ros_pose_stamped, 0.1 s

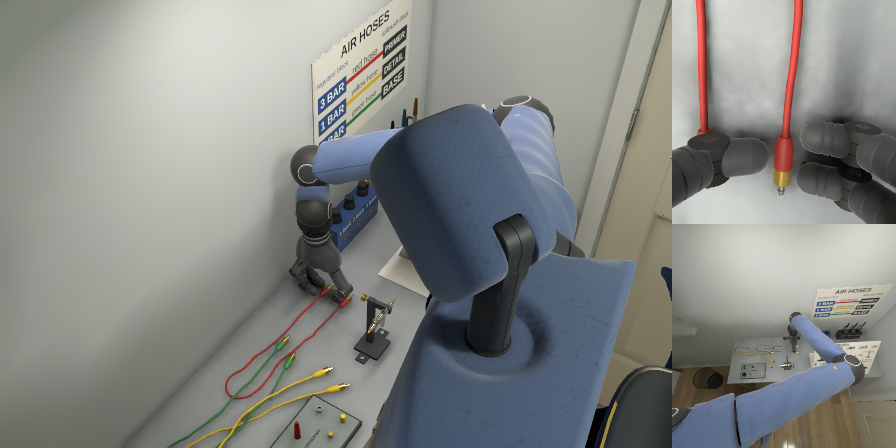R 548 -639 8, -6 -4 -100, 98 -21 -5, 18, tips 0 -21 158, 15 19 160, -15 19 160. Base. Camera -25 471 1391, 32 -66 -68, -90 -43 -1
pose: {position: {x: 0.5485, y: -0.6393, z: 0.0084}, orientation: {x: -0.778, y: -0.628, z: 0.034, w: 0.005}}
gripper: {position: 0.0181}
thumb: {thumb_x: 0.0000, thumb_y: -0.0212, thumb_z: 0.1585}
index: {index_x: 0.0152, index_y: 0.0194, index_z: 0.1602}
middle: {middle_x: -0.0152, middle_y: 0.0194, middle_z: 0.1602}
base: {forward: 0.0000, left: 0.0000, turn_left: 0.000}

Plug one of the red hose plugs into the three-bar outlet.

pose: {position: {x: 0.5483, y: -0.6392, z: 0.0085}, orientation: {x: -0.778, y: -0.628, z: 0.034, w: 0.004}}
gripper: {position: 0.0139}
thumb: {thumb_x: 0.0000, thumb_y: -0.0172, thumb_z: 0.1585}
index: {index_x: 0.0152, index_y: 0.0154, index_z: 0.1602}
middle: {middle_x: -0.0152, middle_y: 0.0154, middle_z: 0.1602}
base: {forward: 0.0001, left: 0.0001, turn_left: 0.000}
